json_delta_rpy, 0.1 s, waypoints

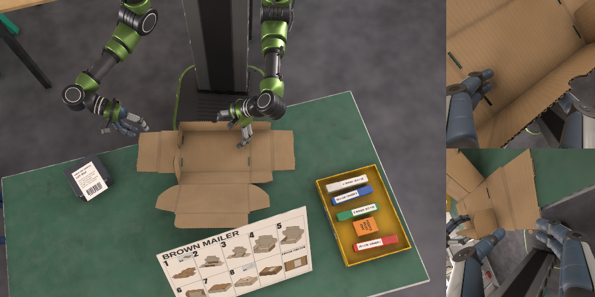R 432 -224 858, 16 58 -80, -4 -80 -59, 50, tips 0 -34 145, 12 33 147, -12 33 146. L 412 92 830, 26 -33 -91, -59 -80 12, 90, tips 0 55 146, 12 -52 147, -12 -54 146. Base. Camera 1007 178 2210, -36 -7 -93, -9 100 -4

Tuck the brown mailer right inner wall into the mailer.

{"right": {"position": {"x": -9.2, "y": 1.4, "z": -43.6}, "rotation": {"roll": -0.3, "pitch": -2.6, "yaw": 1.9}, "index": {"index_x": 0.0, "index_y": 0.3, "index_z": 0.0}, "middle": {"middle_x": 0.0, "middle_y": -1.3, "middle_z": -0.5}}, "left": {"position": {"x": -1.0, "y": -0.5, "z": -6.7}, "rotation": {"roll": -1.0, "pitch": 1.1, "yaw": 1.0}, "grip": 0.58, "thumb": {"thumb_x": 0.0, "thumb_y": -6.2, "thumb_z": 1.1}, "index": {"index_x": 0.0, "index_y": 3.6, "index_z": 0.8}, "middle": {"middle_x": 0.0, "middle_y": 5.3, "middle_z": 1.7}}, "base": {"forward": 0.1, "left": -0.1, "turn_left": 0.0}}
